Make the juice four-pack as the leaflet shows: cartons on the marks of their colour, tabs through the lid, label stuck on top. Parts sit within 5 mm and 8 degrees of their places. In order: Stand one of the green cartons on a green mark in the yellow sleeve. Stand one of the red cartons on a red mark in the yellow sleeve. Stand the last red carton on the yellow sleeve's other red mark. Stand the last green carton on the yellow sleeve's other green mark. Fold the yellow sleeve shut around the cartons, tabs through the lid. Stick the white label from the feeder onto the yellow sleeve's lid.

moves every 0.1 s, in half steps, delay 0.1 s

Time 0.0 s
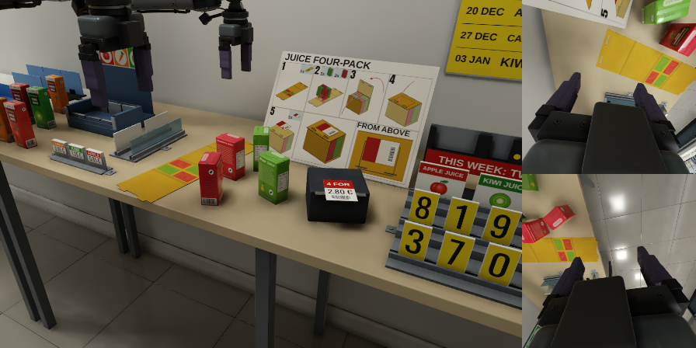C527 R440548413500600500453500412094e352511422 L483562519500600500453500412094e394515535

hold
R500494500 L500494500
R500480500e500482500 L500480500e500482500
R500466500e500464500 L500466500e500464500
R502462499e500458500 L502464500e500458500
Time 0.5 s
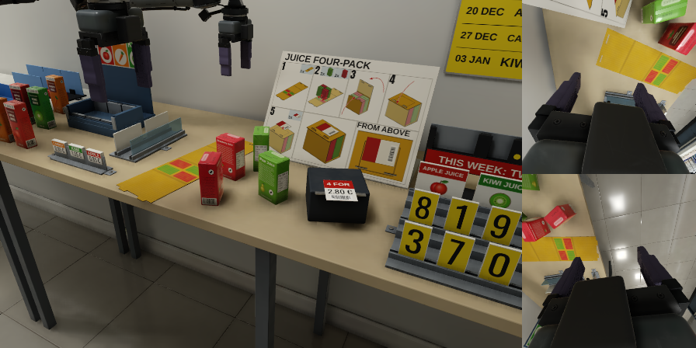C527 R440545413500600500453500412094e352509422 L483559519500600500453500412094e394514535

R500472500e500468500 L500472500e500466500
R500484500e500482500 L498484500e500482500
hold
hold
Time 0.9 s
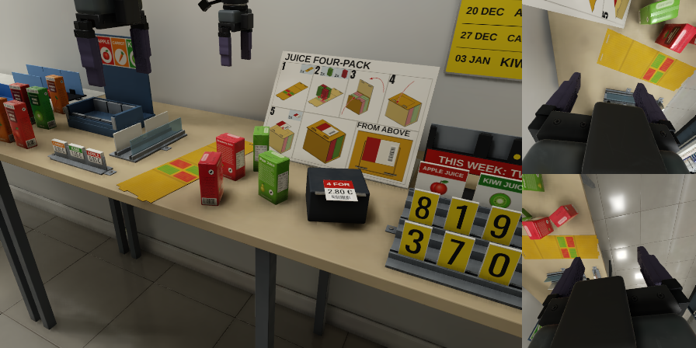C527 R441540413500600500453500412094e352502422 L483554519500600500453500412094e394507535

R500500500 L500500500
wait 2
L500500502
L494504507505504497500
L486512515510508494500
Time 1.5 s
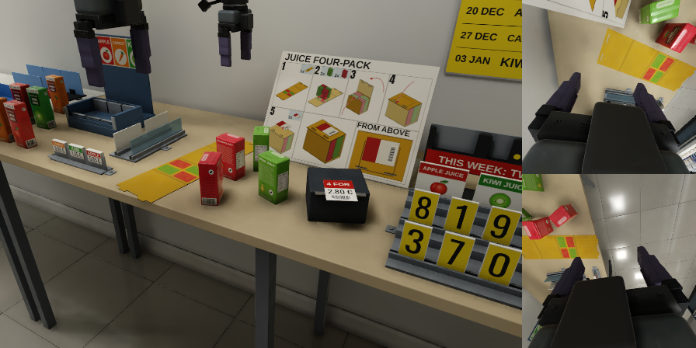C527 R441540413500600500453500412094e352502422 L483554519500600500453500412094e394507535

L478518524512510493500
L470522524514516491500
L458526523517522490500
L440530519517526490500
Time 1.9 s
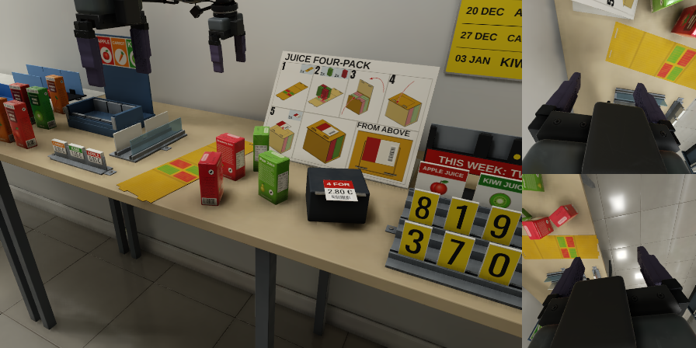C527 R441540413500600500453500412094e352502422 L477558524507599510444513418094e388507543

L423534511512532491500
L407538501510536494500
L389538492504538499500e433474575
L372536486499538504500e435466575
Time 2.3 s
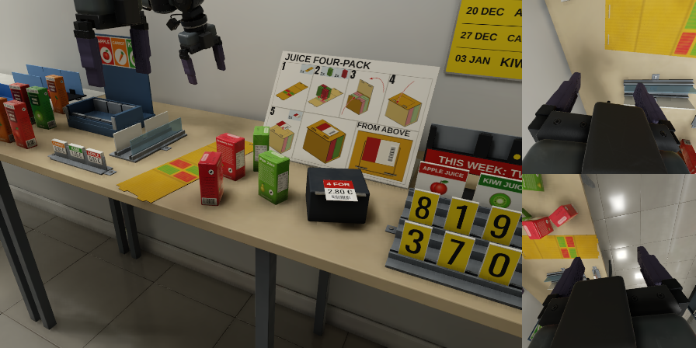C527 R441540413500600500453500412094e352502422 L459566525516597517427523436094e375505560

L356532482494538509500e442460573
L348526483490536514500e447456566
L347518485490532518500e450456556
L357510489490526518500e456460545
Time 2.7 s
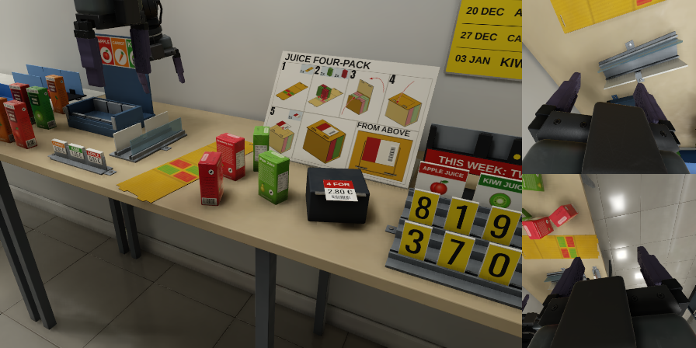C527 R441540413500600500453500412094e352502422 L427572521513599508411515458094e363496578

L375504491490522518500e465466535
L400500495492516517500e474474525
L433498497495510511500e480482514
R500500500 L467498498e487492503
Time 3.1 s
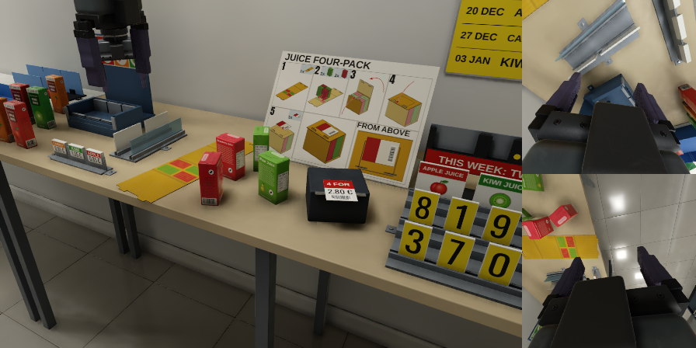C527 R441540413500600500453500412094e352502422 L402573520502600501404502471094e356487587

Le493500496
hold
hold
hold
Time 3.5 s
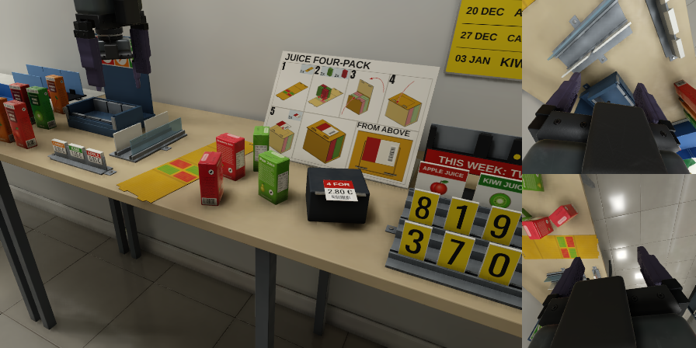C527 R440540413500600500453500412094e352503422 L399573519500600500404500472094e355486588

R485512511500502500491
R467528525500506500500
R444548544500508500500
R428560559500510500500
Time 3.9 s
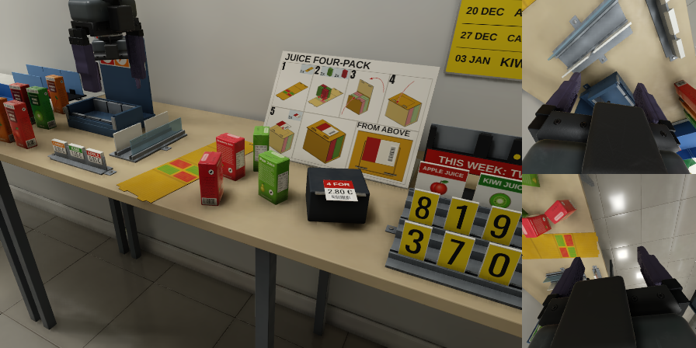C527 R436544417500600500451500413094e348504423 L399573519500600500404500472094e355486588

R418568567500512500500
R416568567500514500500
R419568565502514500500
R424564562502512500500
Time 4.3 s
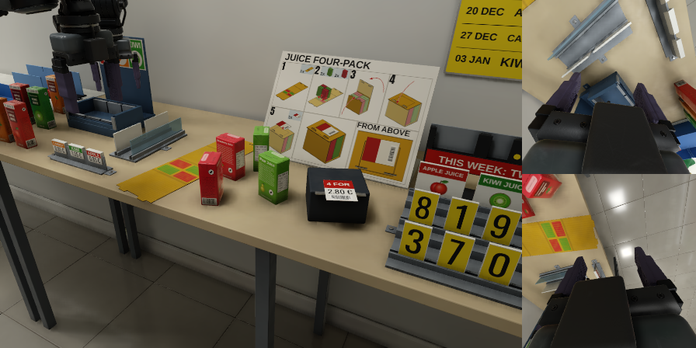C527 R418559431500600500443500418085e330508425 L399573519500600500404500472094e355486588

R439550549500508500500
R460534532500506500500
R482516514
R495506505
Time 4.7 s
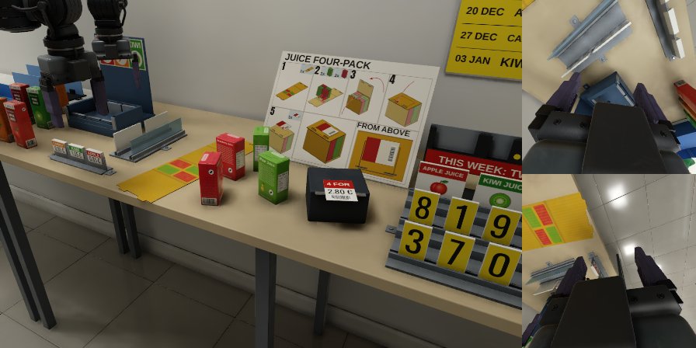C527 R406569440500600500438500422085e318508425 L399573519500600500404500472094e355486588

R500500500
hold
hold
B506501506
B516502518
